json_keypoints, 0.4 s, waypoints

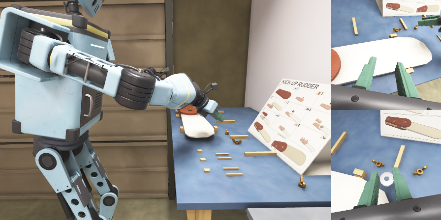R 631 -15 104, 68 37 -64, 48 -88 0, 25. L 451 215 168, 75 -35 -57, -42 -91 0, 35. Base. Camera 403 -894 348, -1 97 -23, 100 1 -2
{"right": {"points": [549.8, -58.9, 180.9, 620.3, 5.0, 104.5, 641.7, -34.2, 104.4]}, "left": {"points": [361.6, 256.0, 236.8, 439.5, 189.7, 168.3, 462.6, 239.3, 168.5]}, "base": [0.0, 0.0, 0.000]}

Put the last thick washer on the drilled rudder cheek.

{"right": {"points": [549.8, -57.8, 180.9, 626.2, -4.8, 104.3, 635.7, -22.4, 104.3]}, "left": {"points": [361.5, 257.1, 236.4, 439.3, 190.8, 167.9, 462.5, 240.4, 168.1]}, "base": [7.0, 21.2, 0.118]}
